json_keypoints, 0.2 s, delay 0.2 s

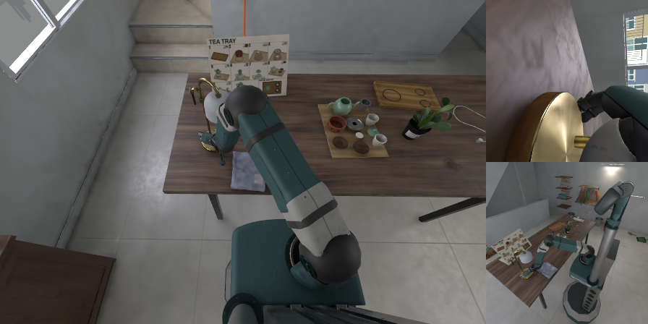R 611 311 18, 57 -21 -79, 34 94 0, 96, tips 16 -23 117, 22 116 118, 4 116 119. Base. Head 0 60. Camera 6 173 848, 50 0 -87, 0 -100 0
{"arm": {"points": [542.2, 336.2, 113.0, 590.8, 256.7, 17.8, 630.7, 365.6, 17.8], "thumb": [15.7, -23.1, 116.6], "index": [22.1, 116.5, 117.8], "middle": [3.9, 116.2, 119.4]}, "base": [0.0, 0.0, 0.000], "head": [0.002, 1.047]}

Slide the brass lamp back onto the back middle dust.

{"arm": {"points": [592.2, 270.3, 111.9, 629.7, 185.3, 16.4, 683.8, 287.9, 16.7], "thumb": [13.4, -13.1, 120.2], "index": [20.1, 100.5, 122.8], "middle": [4.9, 107.0, 121.3]}}
